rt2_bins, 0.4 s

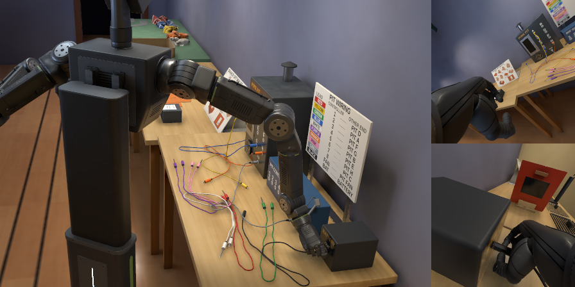R 133 -687 33, 22 -38 -90, -85 -53 1, 4, tips 15 27 89, 15 50 93, 6 38 52, -8 36 47, -18 35 42. L 300 399 345, 31 -14 -94, -85 40 -34, 13, tips 14 -21 90, 14 -57 92, 5 -36 62, -8 -34 55, -18 -33 50. Base. Camera -1174 -757 994, 86 30 -42, 36 -93 5

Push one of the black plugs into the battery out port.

0 127 129 128 128 128 128 218 127 124 129 127 134 127 128 127 132 128 126 131 129 127 130 128 128 128 128 128 128 215 128 128 128 128 128 128 128 128 128 128 128 128 128 128 128 128 128 128
